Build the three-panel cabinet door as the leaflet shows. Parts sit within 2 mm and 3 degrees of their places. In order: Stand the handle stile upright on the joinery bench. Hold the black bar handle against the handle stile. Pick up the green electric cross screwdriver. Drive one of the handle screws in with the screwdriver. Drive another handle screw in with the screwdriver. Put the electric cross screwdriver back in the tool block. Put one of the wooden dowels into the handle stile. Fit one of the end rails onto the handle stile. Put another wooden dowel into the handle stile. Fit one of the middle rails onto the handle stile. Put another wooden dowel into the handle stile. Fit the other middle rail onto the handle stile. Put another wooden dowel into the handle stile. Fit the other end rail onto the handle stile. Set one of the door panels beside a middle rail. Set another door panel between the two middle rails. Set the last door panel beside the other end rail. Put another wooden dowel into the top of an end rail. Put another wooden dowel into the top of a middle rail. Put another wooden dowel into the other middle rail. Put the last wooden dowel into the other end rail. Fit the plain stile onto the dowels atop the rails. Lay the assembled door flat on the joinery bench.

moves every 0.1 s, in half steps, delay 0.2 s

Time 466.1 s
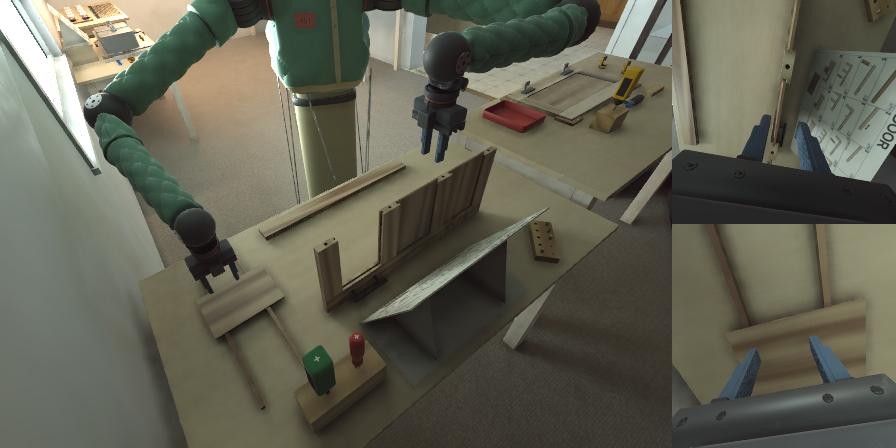C544 R409685379500600500582500558056e329601472 L547615415500600500553500415034e646569493

R438512459e507494491 L400554490500538500500
R460512472 L401554492498538501500
R481508488 L401558492498540501500
L403560491500540500500
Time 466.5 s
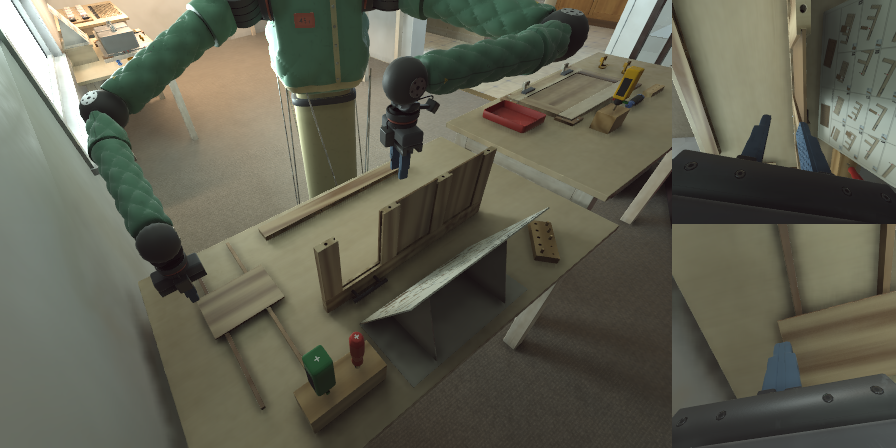C544 R394685368500600501582499558000e329598471 L527624413501600500530500404034e634573480

L407560492500538500500e425528447
L407560492498538501500e424528451
R501500502 L407564492499540503500e421530454
L409564491501538502500
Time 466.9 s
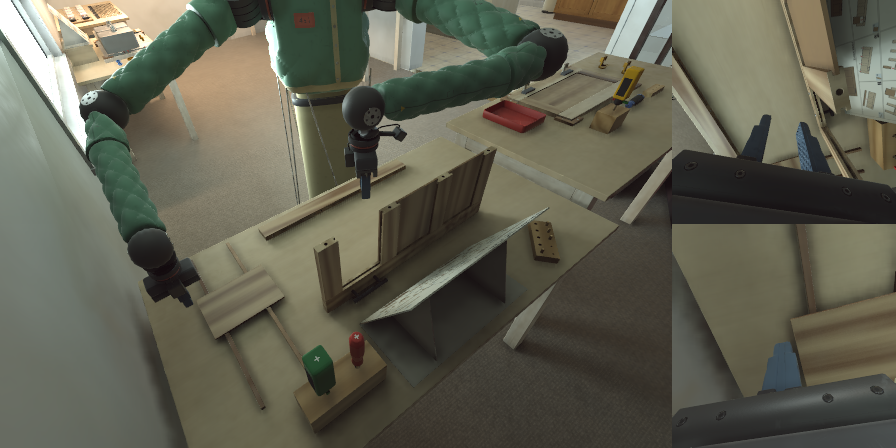C544 R391686366500600501582500558000e329598471 L507636410501600500502500400034e619580468

L409566491500538500500
L412564492498538501500
L412566492498538501500
L414566491498538501500
